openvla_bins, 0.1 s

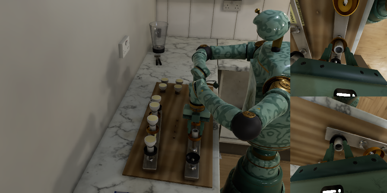R 265 63 1476, 1 86 51, 31 48 -82, 28. L 220 152 1266, 1 86 51, 96 13 -25, 40. Base. Camera 1821, -1 -86 -51

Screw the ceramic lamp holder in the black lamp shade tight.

128 128 128 128 163 148 59 128 128 128 128 93 107 93 128 128 128
